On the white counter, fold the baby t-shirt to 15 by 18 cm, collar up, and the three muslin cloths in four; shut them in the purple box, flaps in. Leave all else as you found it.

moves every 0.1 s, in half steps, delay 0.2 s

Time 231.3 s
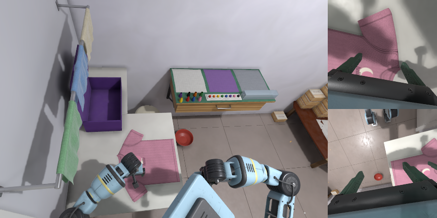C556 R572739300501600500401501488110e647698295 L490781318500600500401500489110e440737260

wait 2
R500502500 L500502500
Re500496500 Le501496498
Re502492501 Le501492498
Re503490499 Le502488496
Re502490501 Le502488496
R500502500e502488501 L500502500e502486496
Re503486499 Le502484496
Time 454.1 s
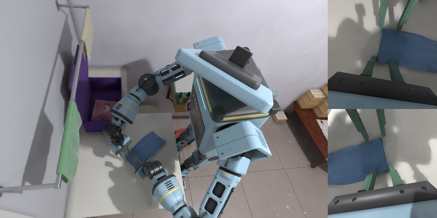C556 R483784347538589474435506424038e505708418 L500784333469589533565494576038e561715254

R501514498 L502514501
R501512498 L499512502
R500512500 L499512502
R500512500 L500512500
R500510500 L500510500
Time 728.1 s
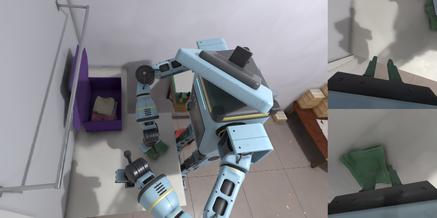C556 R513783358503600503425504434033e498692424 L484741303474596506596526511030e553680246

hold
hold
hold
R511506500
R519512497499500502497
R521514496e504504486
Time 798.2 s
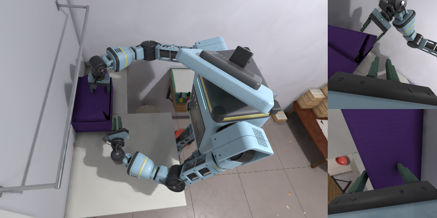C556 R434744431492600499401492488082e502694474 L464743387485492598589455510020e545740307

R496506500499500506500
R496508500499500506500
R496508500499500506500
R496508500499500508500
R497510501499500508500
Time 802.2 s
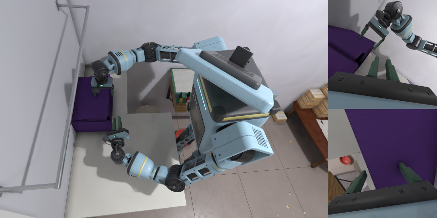C556 R438753431499600500401499489092e503698474 L464743387485492598589455510020e545740307

R501508503501500492500
R501510503
R502512501501500494500
R500510500501500492500
R500508500
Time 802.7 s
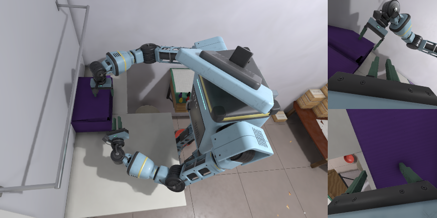C556 R438754431505600500401505489092e502698471 L464743387485492598589455510020e545740307

R499510502502500494500
R501510503
R501508503502500496500
R499508502
hold
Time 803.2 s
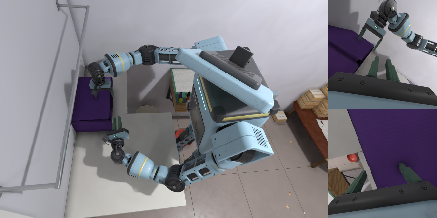C556 R439756431509600501401509489092e501697468 L464743387485492598589455510020e545740307

R500508500
hold
hold
hold
hold
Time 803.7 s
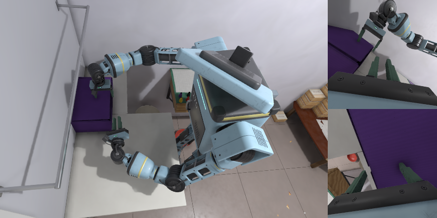C556 R439757431510600501401510489092e501698467 L464743387485492598589455510020e545740307

hold
R499506502499500497500
R499508502
R499508502
R500508500502500496500
hold
R500506500
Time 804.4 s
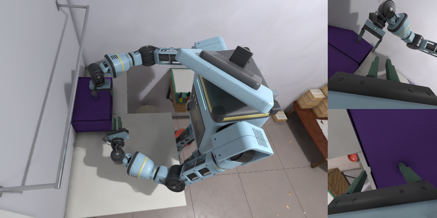C556 R439758431511599501401512488092e500698466 L464743387485492598589455510020e545740307

hold
R501506503501500498500
hold
hold
R500504500
hold
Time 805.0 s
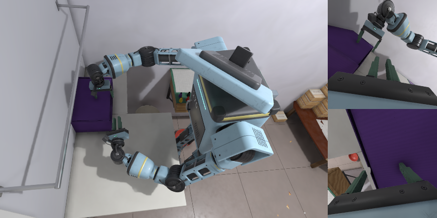C556 R438758431513599502401513488092e500698465 L464743387485492598589455510020e545740307

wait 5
R501496503
R501488503499500497497
R499482502
R499482502500500500500
R498484504
R499484506500500500496
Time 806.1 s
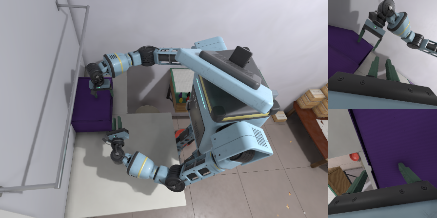C556 R438756432514599501402514488089e500697466 L464743387485492598589455510020e545740307

R499486508
R497488512499500502496
R496490520498502506500
R494488528498502506496
R493488536497500507500
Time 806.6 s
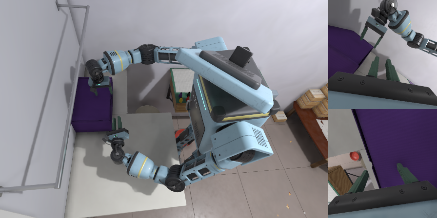C556 R438752434512599501401512488081e501695469 L464743387485492598589455510020e545740307

R491488540496498509496
R492490544496500509500
R491492546496500509496
R491492551495500511500
R489492550493500510496
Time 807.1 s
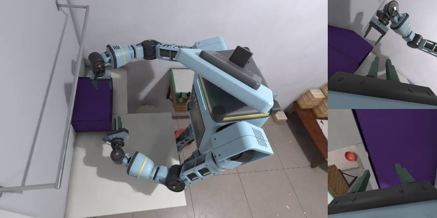C556 R436749444504600498401504489069e504694479 L464743387485492598589455510020e545740307

R489492550493500510500
R489494550495500511496
R490496548495500511500
R492500544493500510496
R492502544492500509500
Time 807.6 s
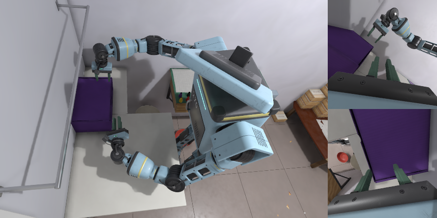C556 R433747458494600493401493488061e509693489 L464743387485492598589455510020e545740307

R491504546492498509496
R492506549491498511500
R492510549489498510496
R493510547489498510500
R493512541490498509496
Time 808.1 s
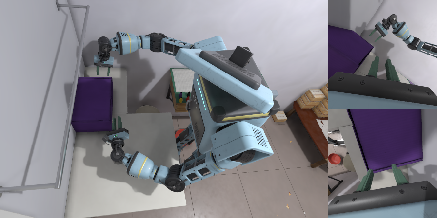C556 R431748470485598484402483488049e515694496 L464743387485492598589455510020e545740307

R493514532492500508500
R495516522496500505496
R497518512
R498520506498500499496
R498524499
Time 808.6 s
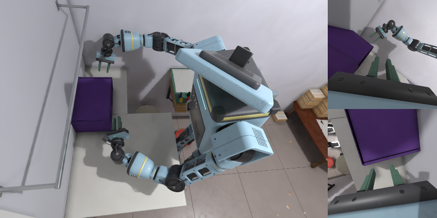C556 R429751479479595477404476489041e517696498 L464743387485492598589455510020e545740307

R498528499500500500496
R500530500
R499534502500500500496
R499536502
R500534500500500500496
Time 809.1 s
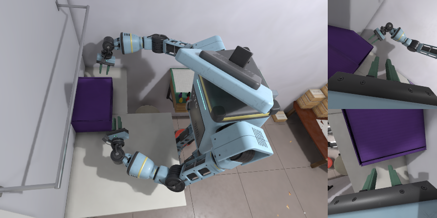C556 R429758479479595476404476489029e517699495 L464743387485492598589455510020e545740307

R500522500
R500508500502500501496
hold
R500500500500500500496
hold
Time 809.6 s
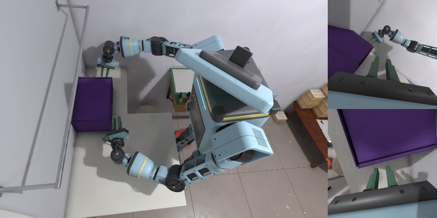C556 R428764479479595477404476489021e516700494 L464743387485492598589455510020e545740307

R500500500500500500496
hold
R500500500500500500497
hold
R500500500500500500497
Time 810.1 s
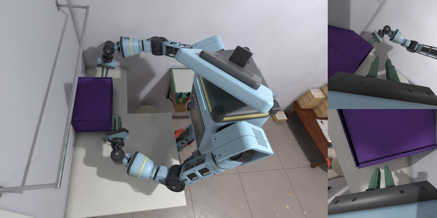C556 R428764479479595477404476489009e516700494 L464743387485492598589455510020e545740307

hold
R500500500500500500497 L498502499496498500494
L489508495488496502500
R500500500 L482512492480492500500
L477514492478490501500
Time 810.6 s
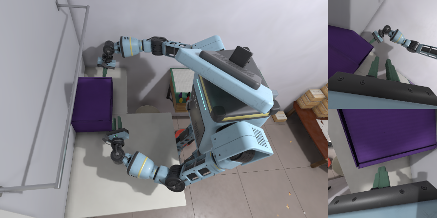C556 R428764479479595477404476489000e516701494 L464743387484494598589456512020e544740306

L477516492476490500500
L479516493476492500495
L479516493475492502500
L481516494475490502497
L479516493476490500500e488486486
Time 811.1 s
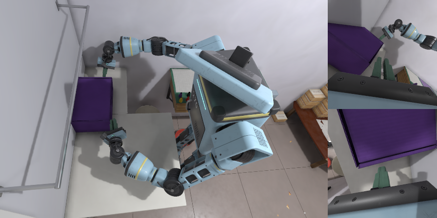C556 R428764479479595477404476489000e516700494 L458747385476515596588461528008e541736300

L479516493476492500500
L480514496476492500500
L480516496478490501500
L482518497478490501500
L484518497478492501500
